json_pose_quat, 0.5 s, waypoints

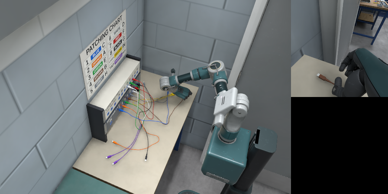R 353 -520 59, -4 -52 -85, -100 -3 7, 6, tips 17 32 107, 18 62 108, 6 44 74, -10 40 66, -22 39 59. Base. Camera 146 774 1345, 25 -65 -72, -92 -39 4
{"arm": {"position": [0.353, -0.520, 0.059], "rotation": [0.211, 0.698, -0.663, 0.171], "gripper": 0.006, "thumb": [0.017, 0.032, 0.107], "index": [0.018, 0.062, 0.108], "middle": [0.006, 0.044, 0.074], "ring": [-0.010, 0.040, 0.066], "little": [-0.022, 0.039, 0.059]}, "base": [0.000, 0.000, 0.000]}

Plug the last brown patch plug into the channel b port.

{"arm": {"position": [0.345, -0.553, 0.021], "rotation": [0.230, 0.657, -0.700, 0.160], "gripper": 0.007, "middle": [0.006, 0.044, 0.073], "ring": [-0.010, 0.040, 0.065]}}
